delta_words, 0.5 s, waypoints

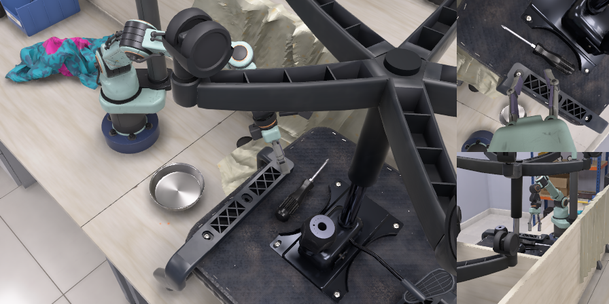R 114 773 577, 35 92 -17, 11 -22 -97, 42. Camera 1828, 0 79 61, 100 0 0

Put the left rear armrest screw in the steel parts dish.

R left 7 down 2 away 36 tipaway 8 cw 26 tipright 37
